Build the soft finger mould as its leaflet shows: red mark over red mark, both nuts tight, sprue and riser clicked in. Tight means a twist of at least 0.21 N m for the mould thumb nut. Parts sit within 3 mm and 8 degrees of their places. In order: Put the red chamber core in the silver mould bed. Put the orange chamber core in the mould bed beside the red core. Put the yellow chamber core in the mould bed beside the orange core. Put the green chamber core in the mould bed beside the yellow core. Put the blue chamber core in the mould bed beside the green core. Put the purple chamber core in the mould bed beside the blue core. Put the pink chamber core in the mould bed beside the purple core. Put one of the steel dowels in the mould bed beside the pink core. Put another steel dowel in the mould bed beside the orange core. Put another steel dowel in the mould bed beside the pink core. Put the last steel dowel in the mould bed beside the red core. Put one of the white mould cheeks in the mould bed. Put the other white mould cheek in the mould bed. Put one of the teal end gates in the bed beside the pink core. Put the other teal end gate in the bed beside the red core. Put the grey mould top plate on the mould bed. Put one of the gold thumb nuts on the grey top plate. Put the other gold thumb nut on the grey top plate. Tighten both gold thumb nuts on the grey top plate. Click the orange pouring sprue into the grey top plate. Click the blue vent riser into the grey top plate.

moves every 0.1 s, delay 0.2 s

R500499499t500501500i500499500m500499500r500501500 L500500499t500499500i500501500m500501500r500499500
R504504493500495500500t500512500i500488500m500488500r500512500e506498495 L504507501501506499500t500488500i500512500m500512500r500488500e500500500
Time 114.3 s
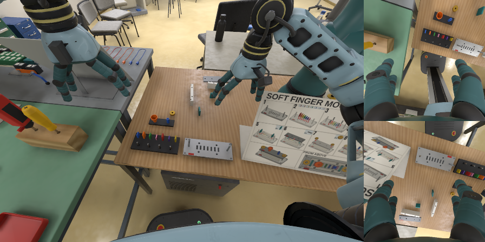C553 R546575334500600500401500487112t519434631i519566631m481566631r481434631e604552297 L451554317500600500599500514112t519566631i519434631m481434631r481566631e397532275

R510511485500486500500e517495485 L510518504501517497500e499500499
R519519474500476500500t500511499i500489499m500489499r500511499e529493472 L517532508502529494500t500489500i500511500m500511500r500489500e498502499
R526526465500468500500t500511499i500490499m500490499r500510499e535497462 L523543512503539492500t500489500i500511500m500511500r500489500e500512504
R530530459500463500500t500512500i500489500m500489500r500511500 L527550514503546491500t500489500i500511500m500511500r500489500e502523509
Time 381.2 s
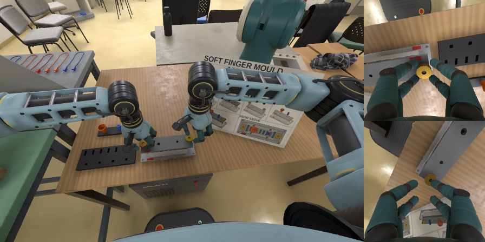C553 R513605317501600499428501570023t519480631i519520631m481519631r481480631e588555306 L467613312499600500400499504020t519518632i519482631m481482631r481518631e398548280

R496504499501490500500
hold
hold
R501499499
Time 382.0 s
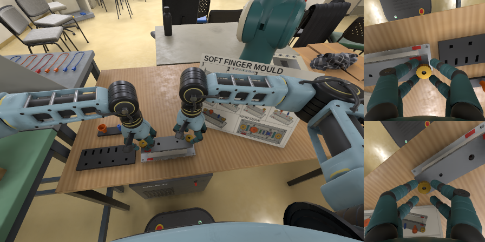C553 R509608318500600500409500541022t519481631i519519631m481518631r481481631e585556308 L466613312499600500400499503020t519518632i519482631m481482631r481518631e398548280

R500513499500491500500t500499501i500502501m500502501r500498501
R501509499500494500500m500502501
Rt500499500
Ri500502500
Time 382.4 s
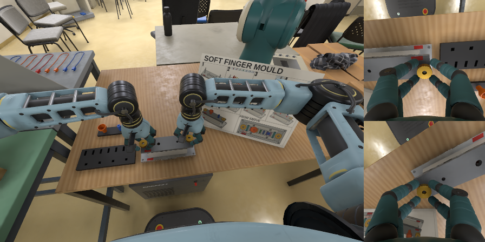C553 R509612318501600500405501532017t519483631i519516631m481516630r481484631e585558308 L467613312500600500400500494020t519518632i519482631m481482631r481518631e398548280

Rt500506500i500495500m500495500r500505500 Lt499494500i500505500m500506500r500495500
Rt500505500
Rt500505500m500495500r500505500 Lt500493499i500505500r500495500
Rt500505500i500495500m500495500r500505500 Lt500493499i500505500m500506500r500495500
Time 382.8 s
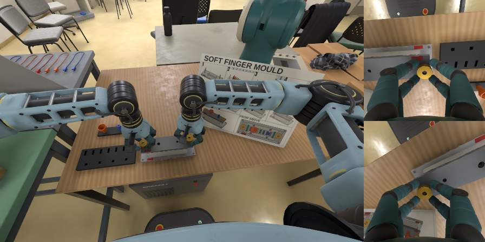C553 R510613318501600500405501531014t519485631i519515631m481515631r481484631e585558307 L467613312500600500400500494015t519515632i519484631m481485631r481516631e398548280

Rt500505500i500499500m500495500r500505500 Li500505500m500506500r500495500
Rt500505500m500495500r500505500 Lt500495500i500505500m500506500r500495500
Rt500499500m500500499r500506500 Lt500495500i500501500m500507500r500500499
Rm500500499r500506499 Lt500496498i500505498m500506497r500495498
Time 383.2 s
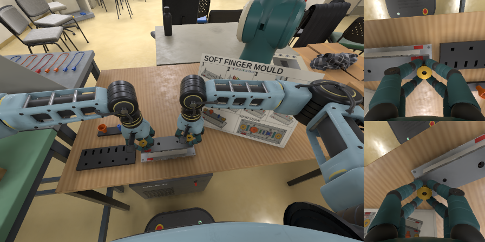C553 R510613318501600500405501531006t519490632i519512632m481511632r481489631e585558308 L467613312500600500400500494004t519509631i519489631m481490632r481511631e398548280

Rt500505498i500493497m500492497r500506497 Lt500493496i500511495m500511494r500489495
Rt500510496i500488495m500487495r500509495 Lt500490494i500515492m500515491r500484493
R500500499500504501500i500488495 L501500499501504500500i500514493
R500499499500522501500i500490496r500508496 L501499499501522500500t499492496m500513493r500487494
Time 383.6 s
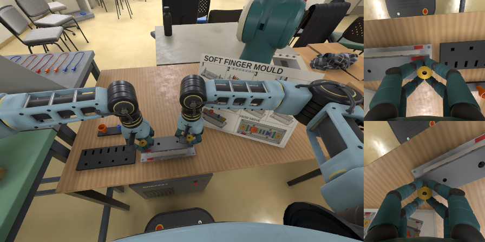C553 R510613318501600500405501531005t519490631i519512631m481510631r481492631e585558307 L467613312500600500400500494000t519507631i519491631m481493631r481509631e398548280

R500499499500544500500r500508496 L500499499500544500500
R500499499500559500500m500490496r500509496 L500499499500559500500
R500499499500564500500t499508497i500489496m500489495r500510495 L500499499500564500500
R500499499500565500500t499509496i500487494m500487494r500512494 L500499499500565500500e501498501
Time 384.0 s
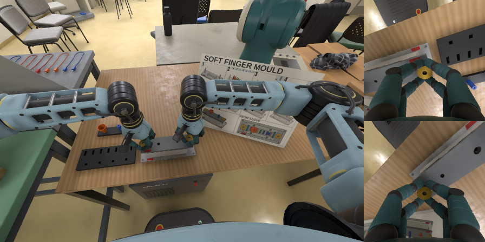C553 R510613318500600500420500560002t519492631i519510630m481508631r481493631e585559307 L467613312500600500404500528000t520506630i519492630m481494630r481508630e398548280

R500499500500565500500m500486494r500513494 L500499499500565500500
R500499500500565500500i500487494 L500499499501565500500
R500499499500565500500 L500499500501565500500
R500499499501565500500 L500499500501565500500
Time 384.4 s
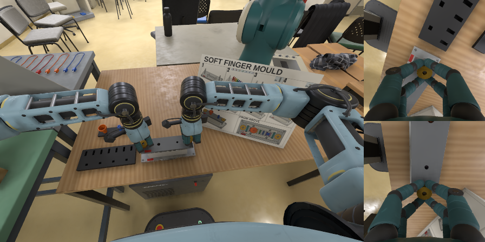C553 R510614318500600499488501599000t519492631i519509630m481507631r481493630e585561307 L467615312500600499453501588000t520506630i519492630m481494630r481508630e398549280

R500499500501566500500 L501499500500565500500e502497501
R500499500500566500500e499503500 L501499500500566500500
R500499500500565500500 L501499500500566500500
R500499500500565500500 L501498500501565500500
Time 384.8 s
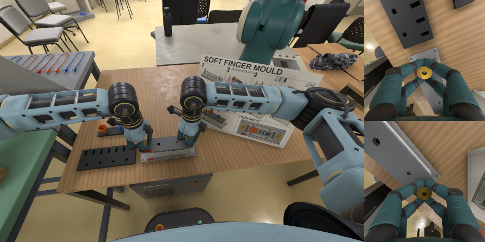C553 R510614318500600500564500577000t519492631i519508630m481507631r481493631e585562307 L467614312500600500532500595000t520506630i519492630m481494630r481508630e398549280

R500499500501565500500 L501499500501565500500
R500499500500565500500 L501499500500565500500
R500499500500565500500 L501498500500565500500
R500499500500565500500 L501498500500565499500
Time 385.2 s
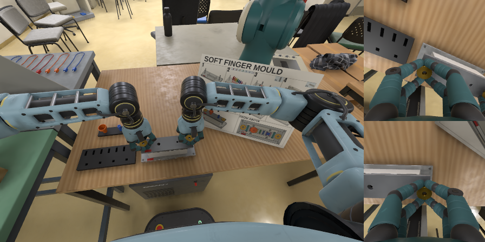C553 R510614318500600500600500506000t519493630i519508630m481508631r481494630e585564307 L467614312500600500591500542000t520506630i519491630m481494630r481508630e399548280

R500499500500566499500 L501499499500565499500
R500499500500566499500 L501499499500566500500e500497500
R500499500500565500500 L501498499500566500500
R501499500501565500500 L501498499500565500500
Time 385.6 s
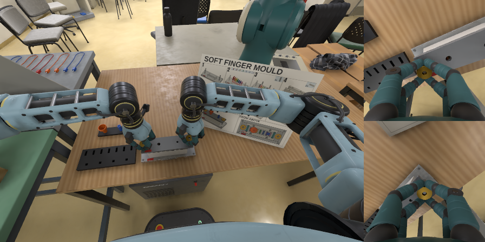C553 R509614318500600500573500432000t519493630i519508630m481508631r481494630e585566306 L467614312500600500593500463000t520506630i519491630m481494630r481508630e399549280

R501499499501565500500 L501498499500565500500
R501499499500565499500 L501499499500565500500
R501499499500565500500 L501499499500566500500
R500499500500565500500 L501498499500565500500e500497500
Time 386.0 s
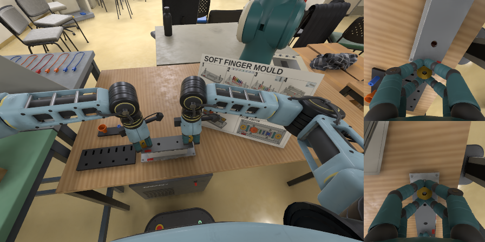C553 R510614318500600500501500400000t519493630i519508630m481508631r481494630e584569305 L467614312500600500537500407000t520506630i519492630m481494630r481508630e399548280

R500499500500566500500 L501498499500565500500
R500499499500566500500 L501498499500565500500
R500499499500562500500m500486493 L501499499500562500500m500512494
R500499499500544500500t499504498i500493496m500491495r500507496 L501498499500545500500t499497498i500508496m500507496r500492496
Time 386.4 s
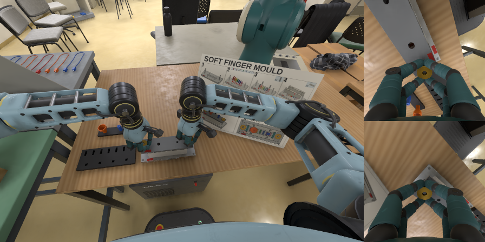C553 R509614318500600500428500431000t520493630i519508630m481508631r481494630e584572305 L467614312500600500458500409000t520506630i519492630m481494630r481508630e399547280

R501498499500521500500t499496500i500502500m500501499r500497499 L501498499500521500500t499504500i500499499m500498499r500501499
R501498499500487500500t499491501i500508501m500508500r500491500 L501498499500487500500t499509501i500493501m500491501r500507501
R501499499500459500500t499491501i500509501m500509500r500490501 L501498499500459500500t499509501i500492501m500491501r500507501e501499501
R500499499500441500500t499492501i500508501m500508500r500491501 L500499499500441500500t499508501i500493501m500491501r500507501
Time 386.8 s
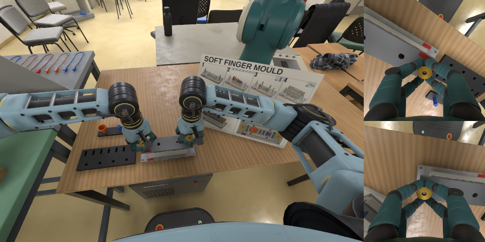C553 R509614318500600500404500471001t519492630i519509630m481509631r481492630e583574304 L467614312500600500421500439002t519509630i519490630m481492630r481510630e399548280

R500499499500435500500t500497501m500504501 L500500499500435500500t500503500i500497500m500496500r500505500
R500500499500434500500i500501500r500499500 L500500499500434500500m500499500r500502500e500498500
R500500500500434500500t500501500i500499500m500499500 L500500499500434500500t500499500r500499500
R501500500500435500500m500499500 L500499499500435500500r500499500
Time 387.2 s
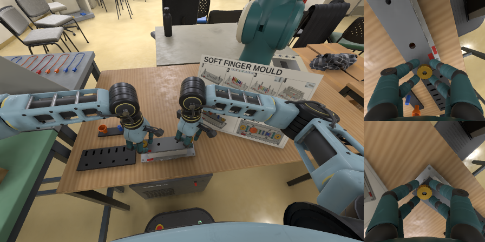C553 R509614318500600500445500416018t519483631i519517631m481517631r481483631e583572305 L467614312500600500479500402017t519517631i519484631m481483631r481517631e399548280

R501499499500435500500 L500499499500435500500
R500499499500435500500 L500500499500435500500
R500499499500434500500 L500500499500434500500
R500499499500434500500 L500500499500434500500
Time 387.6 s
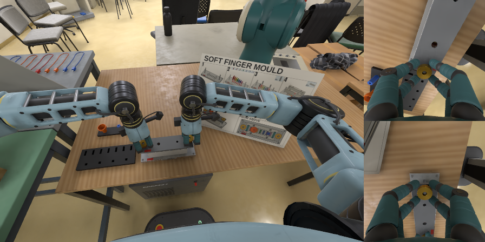C553 R509613318500600500523500403017t519484631i519516631m481516631r481483631e584568306 L467613312500600500557500418016t519516631i519484631m481484631r481516631e399547280

R501499499500434501500 L500499499501434500500e500497500
R500499499500435501500 L500499499501435500500
R500499499500435501500 L500499499500435500500
R500500499501435500500 L501500499500435500500
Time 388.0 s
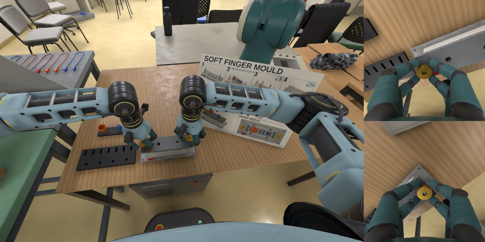C553 R509614318500600500587500451016t519484631i519516631m481516631r481483631e584566306 L467614312500600500599500486016t519516631i519484631m481484631r481516631e398548280

R500500499501434500500 L500500499500434500500
R501499499500434500500 L501499499500434500500
R501499499500434500500 L500499499500434500500e500499500
R500499499500435500500 L500499499500435500500
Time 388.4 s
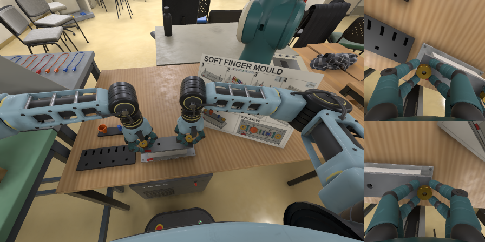C553 R509614318500600500595500530016t519484631i519516631m481516631r481483631e585564306 L467614312500600500578500562016t519516631i519484631m481484631r481516631e398548280

R500499499500435500500 L500500499500435500500
R500500499500435500500 L500500499500434500500
R500500499499434500500 L500500499499434500500
R500499500499434500500 L501499499499434500500e501498501
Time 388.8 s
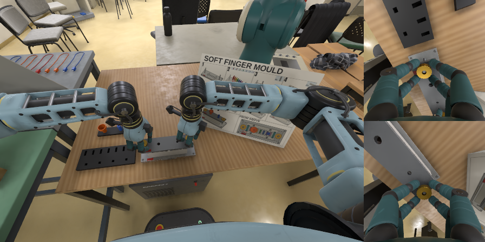C553 R509613318500600500544500590016t519484631i519516631m481516631r481483631e585562307 L467614312500600500508500600016t519516631i519484631m481484631r481516631e398548280

R500499500500434500500 L501499499500435500500
R501500499500435501500 L500499499500435500500
R501500499500435501500t500506500i500495500m500495500r500505500e502493500 L500500499500435500500t500495500i500504500m500505500r500495500
R500499499500435500500 L500500499500434500500
